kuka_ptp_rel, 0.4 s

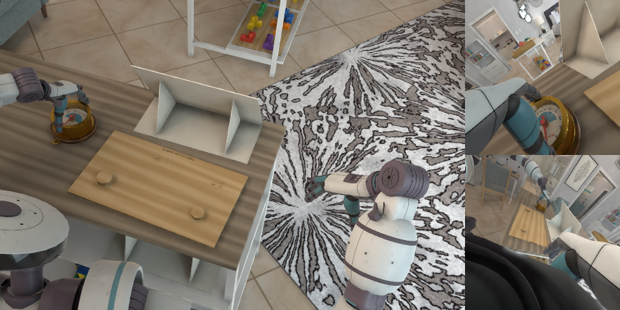R joints 16 73 69 94 110 -115 -43, 418 -698 1083, 0 1 -100, 64 77 1, 119, tips 21 -14 152, 30 130 154, 6 130 154. L joints 147 43 -112 99 78 -49 45, 853 124 928, 3 -3 -100, -94 34 -3, 119, tips 22 17 150, 30 -133 153, 6 -132 154. Torso joints 283. Base. Camera -320 -405 2143, 65 -2 -76, 4 -100 6

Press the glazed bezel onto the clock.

R: PTP_REL {A1 -0.03, A2 0.06, A3 -0.09, A4 -0.04, A5 0.00, A6 0.08, A7 -0.02}
L: PTP_REL {A1 -0.58, A2 -0.01, A3 -0.09, A4 -0.02, A5 -0.62, A6 0.35, A7 0.28}
L: GRIP(113.1)
L: SET_thumb({thumb_x 1.3, thumb_y -15.1, thumb_z 2.0})
L: SET_index({index_x -1.3, index_y 11.1, index_z 2.1})
L: SET_middle({middle_x 1.2, middle_y 6.1, middle_z 0.2})
